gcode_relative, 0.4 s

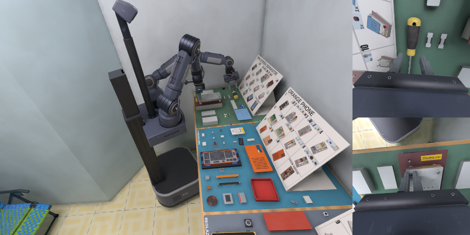R 348 -35 93, 1 2 -100, 41 91 2, 8. L 659 -20 66, 14 -7 -99, -88 44 -16, 41. Base. Camera -142 -1081 766, 21 79 -57, 91 -37 -19

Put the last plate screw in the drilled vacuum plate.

T1 G91 G1 X-0.3 Y0.3 Z-0.6 A-0.2 B-0.4 C0.0 S18.8
